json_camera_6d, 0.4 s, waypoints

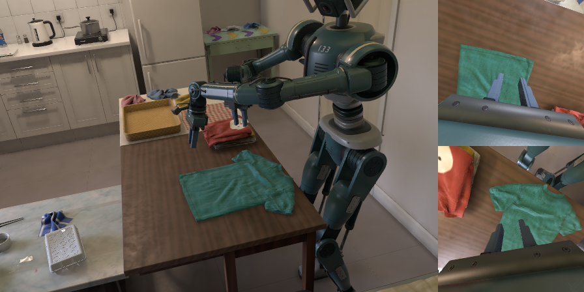R 90 -96 1585, 14 89 44, 79 17 -59, 33. L -102 -13 1466, -14 91 38, -28 -40 87, 33. Base. Camera 1656, -9 -87 -48
{"right": {"position": [0.090, -0.096, 1.585], "rotation": [0.599, -0.429, 0.676, 0.789, 0.171, -0.590], "gripper": 0.033}, "left": {"position": [-0.102, -0.013, 1.466], "rotation": [-0.949, -0.019, -0.315, -0.281, -0.405, 0.870], "gripper": 0.033}, "base": [0.000, 0.000, 0.000]}

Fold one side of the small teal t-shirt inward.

{"right": {"position": [0.089, -0.097, 1.586], "rotation": [0.597, -0.429, 0.678, 0.790, 0.168, -0.589], "gripper": 0.033}, "left": {"position": [-0.102, -0.013, 1.467], "rotation": [-0.949, -0.017, -0.316, -0.282, -0.405, 0.870], "gripper": 0.033}, "base": [0.002, -0.041, 0.002]}
